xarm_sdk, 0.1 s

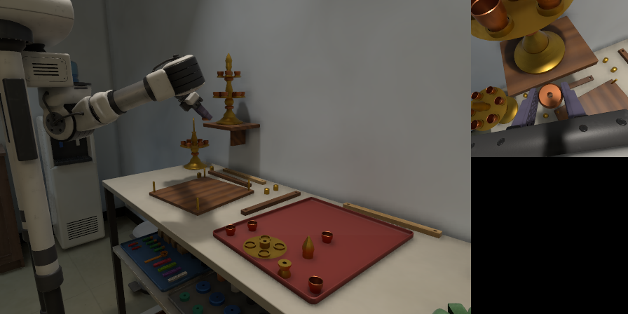R 756 66 278, 70 -12 -71, -17 -98 0, 38. Base. Camera 58 -953 387, 63 75 -22, 77 -64 -1
arm.set_servo_cartesian([755.8, 66.3, 278.1, 179.8, -45.0, -9.8])
arm.set_gripper_position(297)
base.move(0.0, 0.0, 0.0)

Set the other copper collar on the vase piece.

arm.set_servo_cartesian([766.4, 131.6, 280.7, 180.1, -45.0, -5.6])
arm.set_gripper_position(209)
base.move(-0.1, 0.0, 0.0)
